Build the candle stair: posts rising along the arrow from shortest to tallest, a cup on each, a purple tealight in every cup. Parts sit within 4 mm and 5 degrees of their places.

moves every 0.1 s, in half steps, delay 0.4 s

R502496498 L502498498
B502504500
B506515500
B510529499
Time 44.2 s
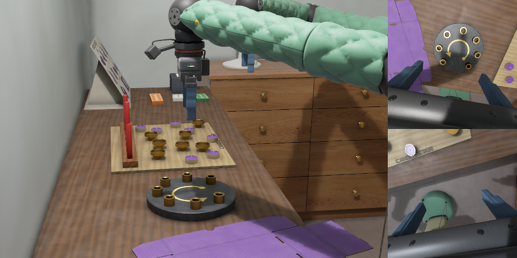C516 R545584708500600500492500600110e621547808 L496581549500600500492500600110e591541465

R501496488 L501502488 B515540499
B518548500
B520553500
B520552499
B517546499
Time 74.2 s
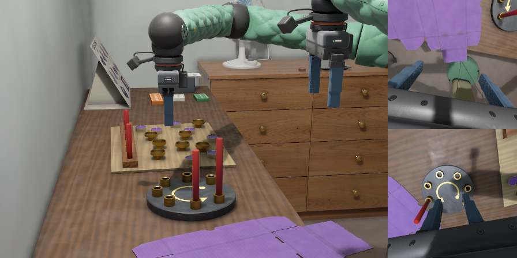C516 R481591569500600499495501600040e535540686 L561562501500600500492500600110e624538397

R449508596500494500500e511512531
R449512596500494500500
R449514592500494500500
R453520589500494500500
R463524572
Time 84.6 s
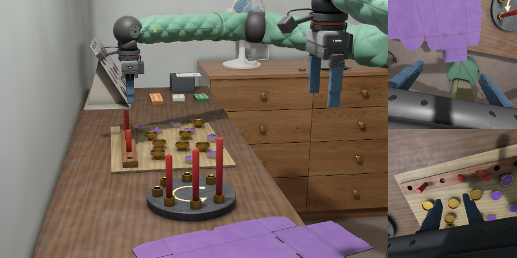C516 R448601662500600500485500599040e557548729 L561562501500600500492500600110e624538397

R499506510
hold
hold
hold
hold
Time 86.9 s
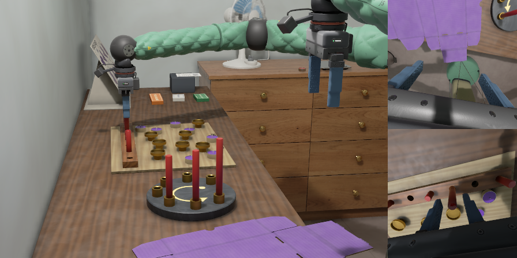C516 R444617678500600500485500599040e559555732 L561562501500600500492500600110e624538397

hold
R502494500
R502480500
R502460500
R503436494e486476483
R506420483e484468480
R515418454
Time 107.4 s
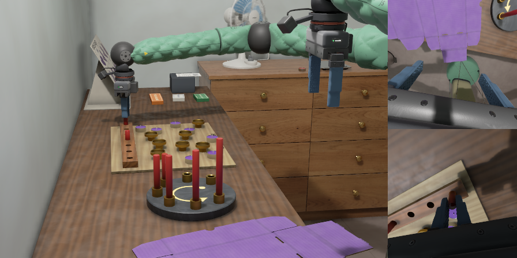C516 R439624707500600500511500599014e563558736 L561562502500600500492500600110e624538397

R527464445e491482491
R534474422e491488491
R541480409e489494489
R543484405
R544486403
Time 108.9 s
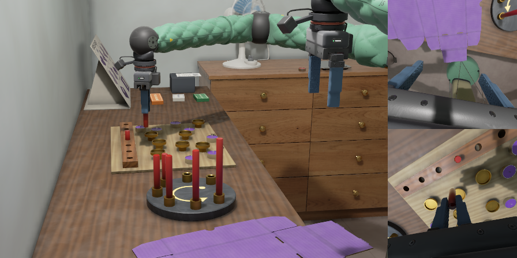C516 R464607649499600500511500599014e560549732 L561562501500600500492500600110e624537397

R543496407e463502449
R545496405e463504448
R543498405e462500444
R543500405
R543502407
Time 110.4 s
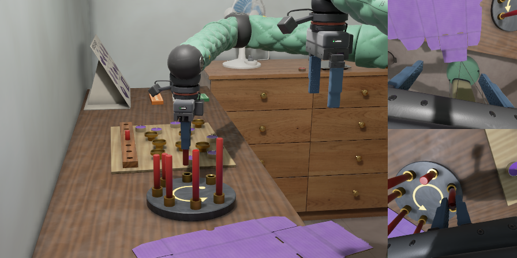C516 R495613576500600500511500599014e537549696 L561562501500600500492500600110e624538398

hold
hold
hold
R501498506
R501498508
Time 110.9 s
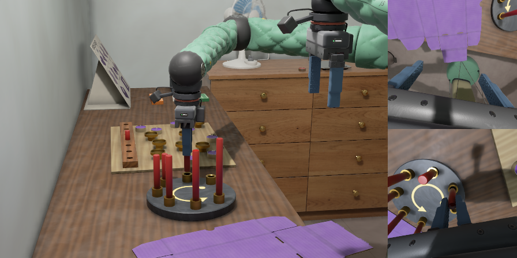C516 R495615576500600500511500599014e537550695 L561562501500600500492500600110e624538397

hold
hold
hold
R502498502
R502502502
R502506500
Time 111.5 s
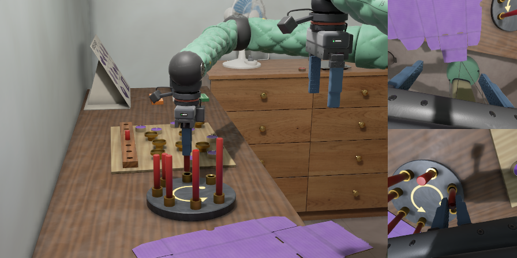C516 R495615577500600500511500599014e537550696 L561562501500600500492500600110e624538397

R502508500
R502508502
R502508502
R502510502
R502510502
R502508502
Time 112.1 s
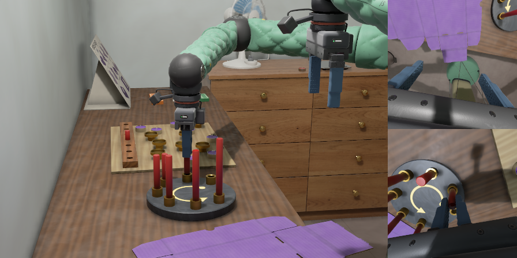C516 R495617576500600500511500599014e537551696 L561562501500600500492500600110e624538397

R502506502
R502508502
R502508502
R500506502
hold
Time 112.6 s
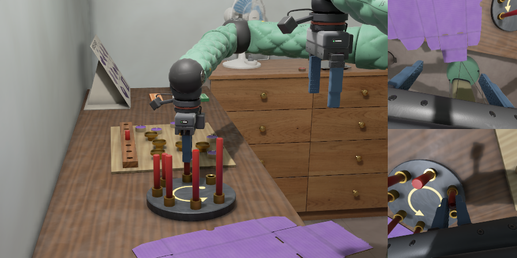C516 R495620577500600500511500599014e537553695 L561562501500600500492500600110e624538397

hold
R502498502500500500526
hold
hold
hold
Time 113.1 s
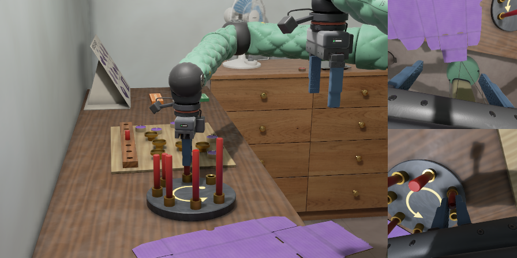C516 R495622576500600500511500599014e537554695 L561562501500600500492500600110e624538397

hold
R502484502
R500466504
R499452506
R497448512
R484456536500496500500
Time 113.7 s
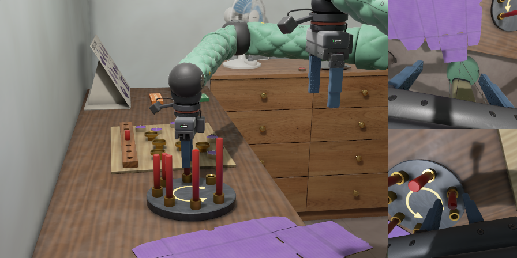C516 R495622577500600500511500599040e537553695 L561562501500600500492500600110e624538397

R464470566500494500500
R453482587500494500500e521498544
R451490595500492500500e523500546
R450494598500492500500e523508544
R448496598500492500500e522508540
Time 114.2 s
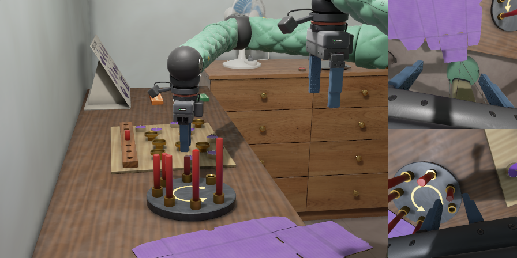C516 R492610582500600500509500600040e540549701 L561562501500600500492500600110e624538398

R447498596500490500500
R446500598500492502500
R447504596500492502500
R446506600500492500500
R448506598500492500500
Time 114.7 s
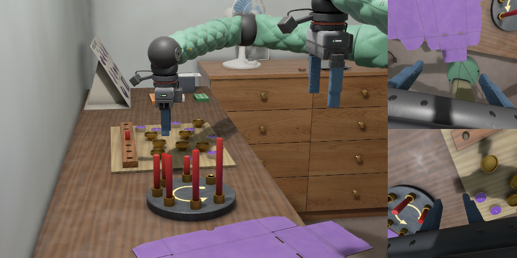C516 R477609608500600500502500600040e547549715 L561562501500600500492500600110e624538397

R447506596500492502500e510508515
R448510598500492502500e507508511
R449512596502492500500e502512504
R449518596502492500500e500514500
R453520587500492502500
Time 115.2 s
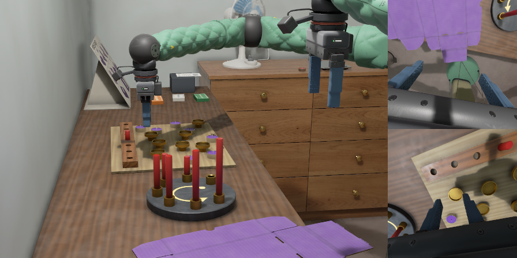C516 R462611634500600499494501600040e553551724 L561562501500600500492500600110e624538397

R464524566500494502500
R480524540
R492512517
hold
hold
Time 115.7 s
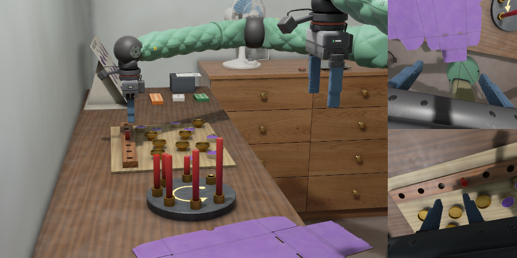C516 R448616660500600500486500599040e556554728 L561562501500600500492500600110e624538397

hold
hold
R502498498
hold
R504498498
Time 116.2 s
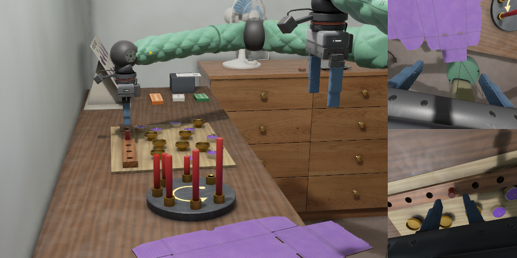C516 R446619663500600500485500599040e556555728 L561562501500600500492500600110e624538397

hold
hold
hold
R502508502
R500522502
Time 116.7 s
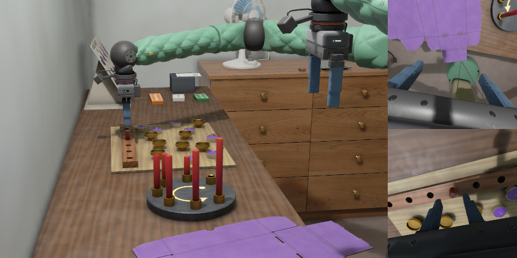C516 R446619663500600500485500599040e555555728 L561562501500600500492500600110e624538397

R500534502
R502540500
R504536500
R502522502
R502510502
hold
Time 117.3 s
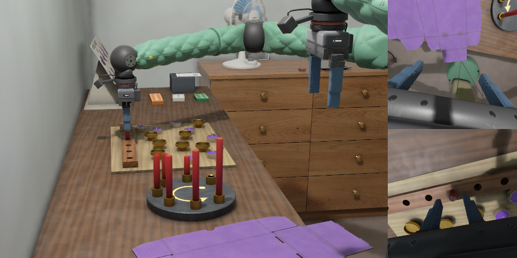C516 R446625663500600500485500599040e555558727 L561562501500600500492500600110e624538397

hold
R502498500500500500467
hold
hold
hold
hold
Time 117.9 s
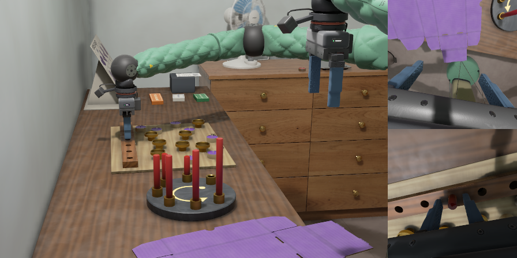C516 R446630663500600500485500599040e555560727 L561562501500600500492500600110e624538397

hold
R502488502
R502472502
R502456500
R504444498
R514444482
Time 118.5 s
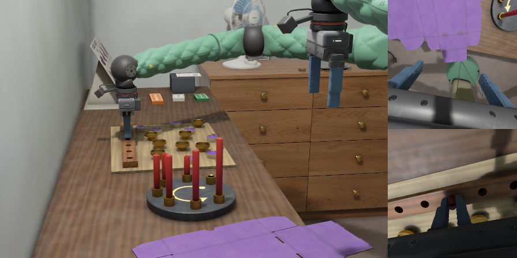C516 R446629663500600500485500599014e555559727 L561562501500600500492500600110e624538397

R532456459
R548470437e491484487
R556476422
R562480417
R564482413
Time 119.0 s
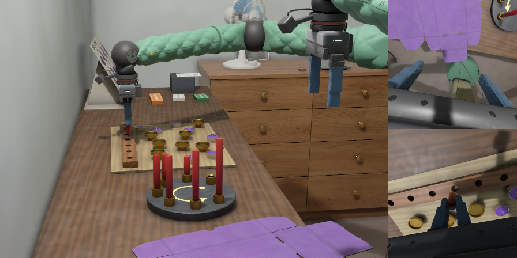C516 R449617658500600500485500599014e556555728 L561562501500600500492500600110e624538397

R564486413
R564488413
R564490415
R566492413e474494464
R564494415
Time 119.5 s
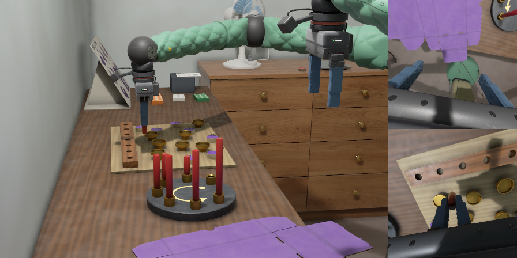C516 R465612635500600500485500599014e554551726 L561562501500600500492500600110e624538397

R564494417
R566498413
R562496415
R564498413
R562500417e471498449
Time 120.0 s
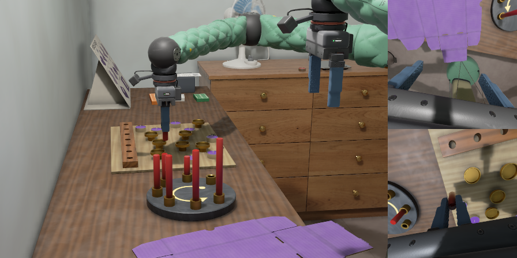C516 R484611609500600500485499599014e549550719 L561562501500600500492500600110e624538397

R564504417
R564506415
R559512424
R548518439
R534522458
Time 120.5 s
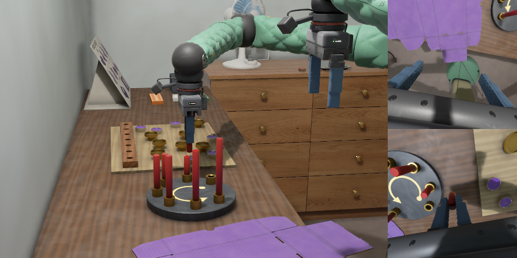C516 R499612587500600500486500599014e542549706 L561562501500600500492500600110e624538397

R515526484
R504520500
R502510502
hold
hold
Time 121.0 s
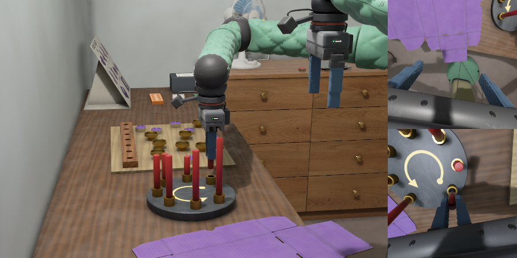C516 R510618572500600500485500599014e537552695 L561562501500600500492500600110e624538398

R502496502
hold
hold
R501496506
hold
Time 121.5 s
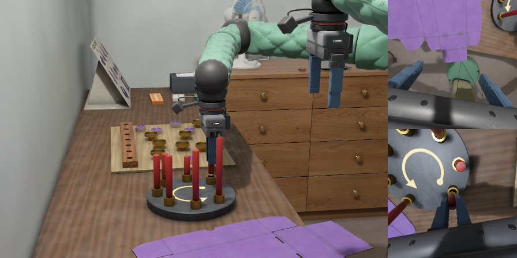C516 R510619572500600500485500599014e537553695 L561562501500600500492500600110e624538397

hold
R502498502
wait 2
R502502502
R500506502
R500508502
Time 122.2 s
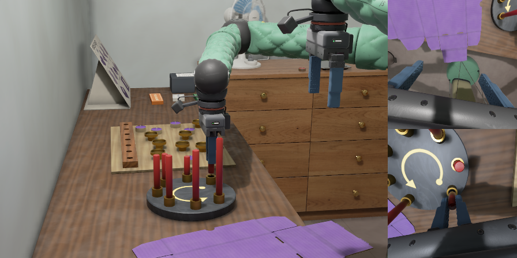C516 R510619573500600500485500599014e537553696 L561562501500600500492500600110e624538397

R502508502
R502508502
R502508502e497502494
R502508502e497502494
R502508502e495512492
R502508502
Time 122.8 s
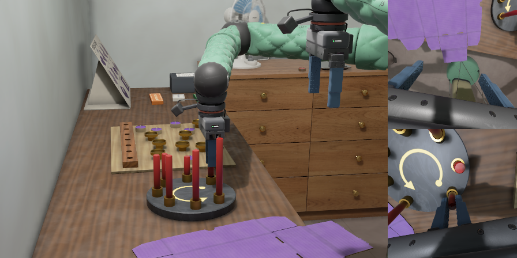C516 R510622573500600500485500599014e537554696 L561562501500600500492500600110e624538398

R502510502
R502512502
R500506502
hold
R502498502
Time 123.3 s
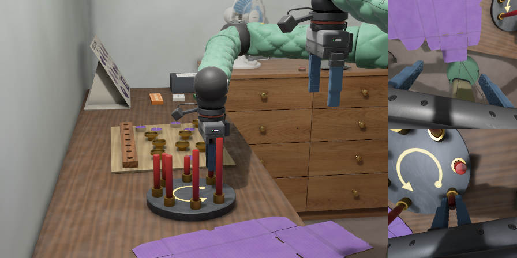C516 R510625573500600500485500599014e537555695 L561562501500600500492500600110e624537397

hold
hold
R502498502500498500540
R502498502500498500540
R502498502500500500540
R502498502500500500539
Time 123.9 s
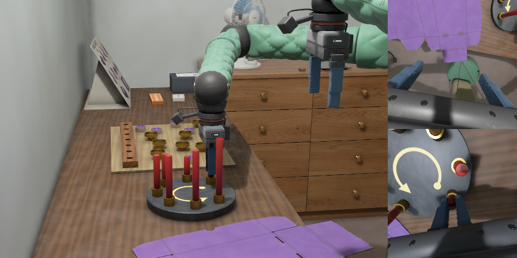C516 R510626573500600500485500599014e537556695 L561562501500600500492500600110e624537397

hold
hold
hold
hold
R502490502
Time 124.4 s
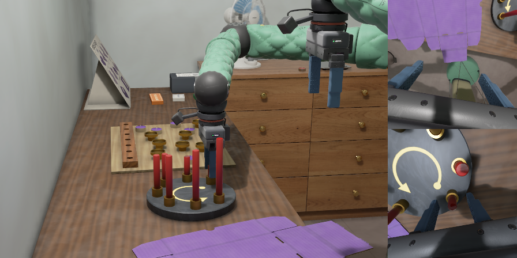C516 R510627573500600500485500599064e536556695 L561562501500600500492500600110e624537397

R502476502
R497460508
R488446523
R474446543
R460458566
R452474579
R448488584e523500544
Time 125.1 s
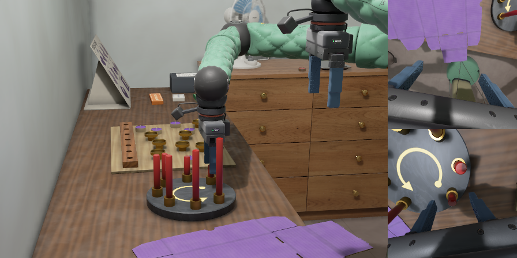C516 R509621574500600500485500599064e537552697 L561562501500600500492500600110e624537397

R448496584e522504542
R446502584e522508540
R450508581e522512538
R448512584e522512536
R448516586e519514530
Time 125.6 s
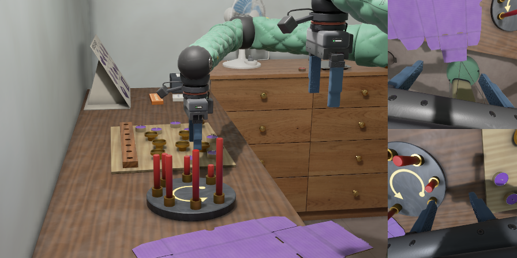C516 R497613593500600500485500599064e545550711 L561562501500600500492500600110e624537397

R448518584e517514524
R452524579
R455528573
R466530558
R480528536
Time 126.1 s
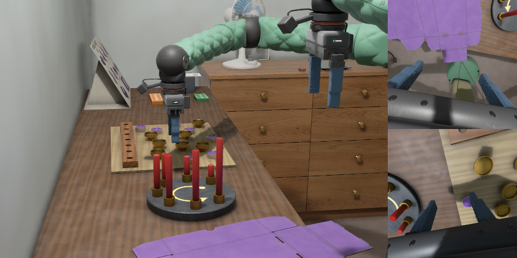C516 R482617616500600500485500599064e552552722 L561562501500600500492500600110e624537397

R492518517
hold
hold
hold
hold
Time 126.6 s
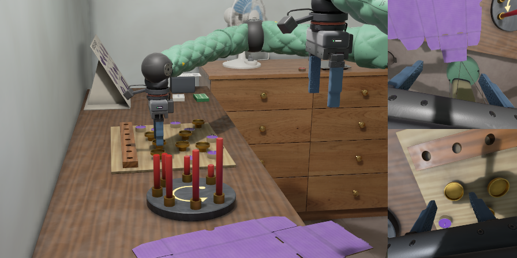C516 R472625630500600500485500599064e555556726 L561562501500600500492500600110e624538397

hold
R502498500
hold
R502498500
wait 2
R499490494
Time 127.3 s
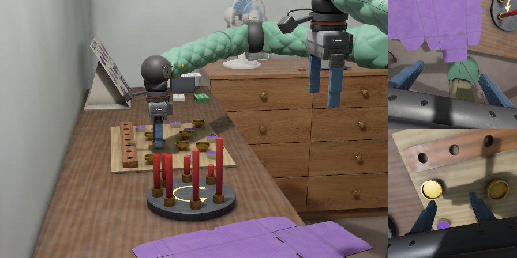C516 R472625631500600500485500599064e554556726 L561562501500600500492500600110e624538397

R496482484
R490486465
R485496449
R488506457
R494510477
R499506492
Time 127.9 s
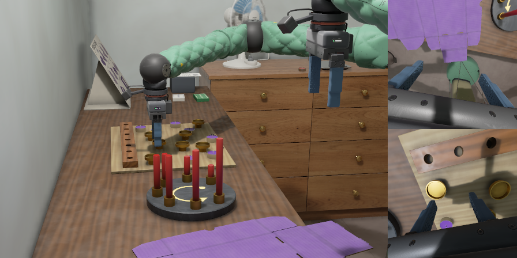C516 R471623626500600500485500599064e552556723 L561561501500600500492500600110e624538397

R502500500
hold
hold
R502508502
R502518502
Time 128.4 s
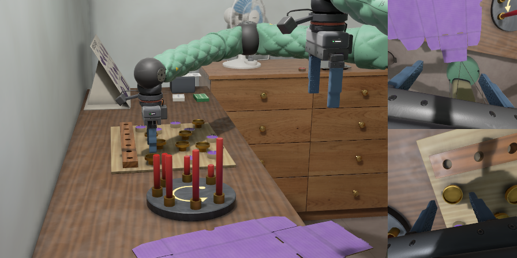C516 R469626620500600500485500599064e548557718 L561562501500600500492500600110e624537397

R502526502
R502530502
R502526502
R500518502
R500508502
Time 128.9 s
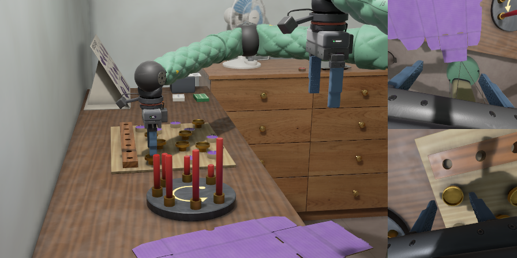C516 R469629619500600500485500599064e548559717 L561562501500600500492500600110e624538397

hold
R502498502498500500472
hold
hold
R502496502
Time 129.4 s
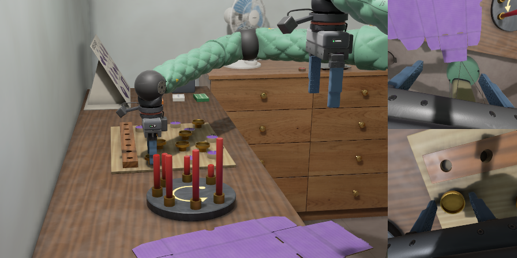C516 R469634620500600500485500599064e548561717 L561562501500600500492500600110e624538397

hold
hold
R502494502
R502482502
R504466498
R518452482e491480487
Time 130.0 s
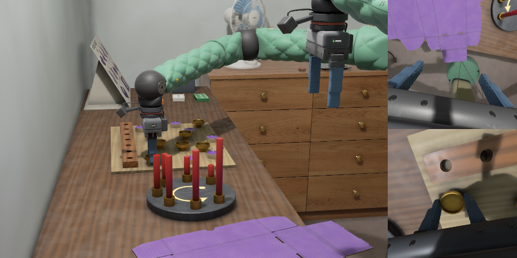C516 R469634620500600500485500599044e548561718 L561562501500600500492500600110e624538397

R537446464
R551444445
R562446433
R565454429
R569458427
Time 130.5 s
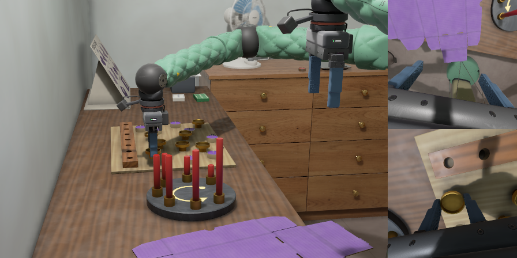C516 R471627617500600500485500599044e548557717 L561562501500600500492500600110e624537397

R571462422e475480454
R569468425
R573474422
R573482422
R567498427
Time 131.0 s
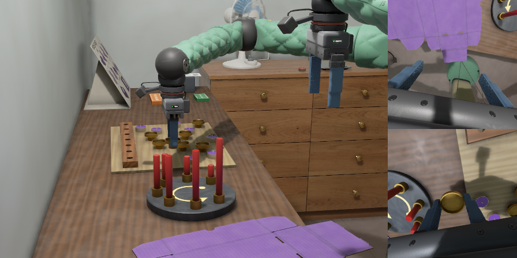C516 R488614597500600500485500599044e544550710 L561562501500600500492500600110e624538397

R556516438
R535528464
R517530486500500500500
R506518499
hold
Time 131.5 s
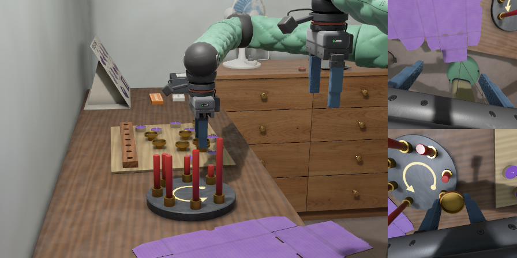C516 R507611576500600500485500599044e538549697 L561562501500600500492500600110e624537397

hold
hold
R502498502
R502504502
R500508502
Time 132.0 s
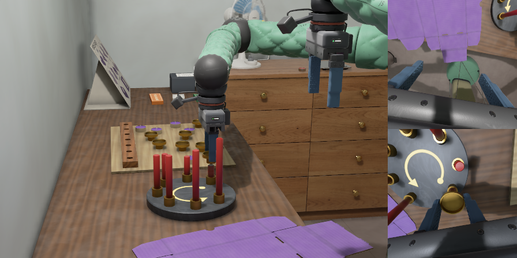C516 R510616572500600500485500599044e537552696 L561562501500600500492500600110e624537397

R500506502
R502506502
R502506502
R502506502
R502506502
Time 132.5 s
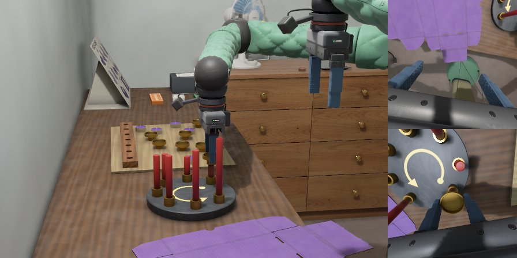C516 R510618572500600500485500599044e537553695 L561562501500600500492500600110e624537397

R502506502e497502494
R502506502
R502502502
hold
hold
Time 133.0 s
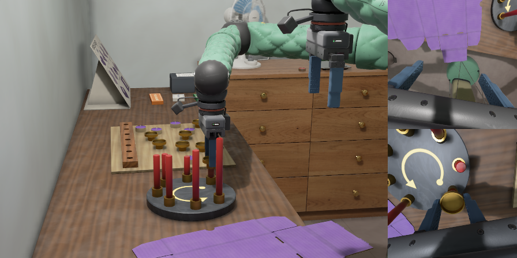C516 R510620572500600500485500599044e537553695 L561562501500600500492500600110e624538397

R502498502500500500520
hold
hold
hold
R500488502
R500472504
